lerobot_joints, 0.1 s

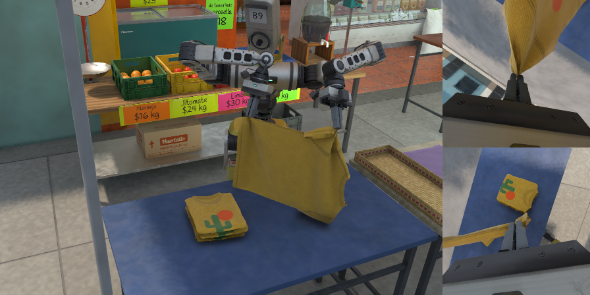R joints 123 17 -93 108 99 -100 -58, 393 -53 401, 37 -23 -90, -56 -83 -2, 3. L joints 138 42 -124 96 -94 61 -88, 583 239 459, 71 6 -70, -46 80 -39, 3. Torso joints 463. Base. Camera 1924 -64 1091, -87 -6 -48, -7 100 2
{"right_j1.pos": 123.0, "right_j2.pos": 17.5, "right_j3.pos": -93.3, "right_j4.pos": 108.4, "right_j5.pos": 99.5, "right_j6.pos": -100.1, "right_j7.pos": -58.0, "right_grip.pos": 3, "left_j1.pos": 137.7, "left_j2.pos": 42.4, "left_j3.pos": -123.7, "left_j4.pos": 96.2, "left_j5.pos": -94.2, "left_j6.pos": 60.8, "left_j7.pos": -88.0, "left_grip.pos": 2, "t1.pos": 463.5, "forward.pos": 0.0, "left.pos": 0.0, "turn_left.pos": 0.0}

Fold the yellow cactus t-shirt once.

{"right_j1.pos": 125.5, "right_j2.pos": 18.6, "right_j3.pos": -94.5, "right_j4.pos": 107.6, "right_j5.pos": 98.2, "right_j6.pos": -98.9, "right_j7.pos": -64.5, "right_grip.pos": 0, "left_j1.pos": 140.1, "left_j2.pos": 43.3, "left_j3.pos": -123.8, "left_j4.pos": 97.9, "left_j5.pos": -95.9, "left_j6.pos": 62.5, "left_j7.pos": -82.6, "left_grip.pos": 2, "t1.pos": 464.0, "forward.pos": 0.1, "left.pos": 0.0, "turn_left.pos": 0.0}
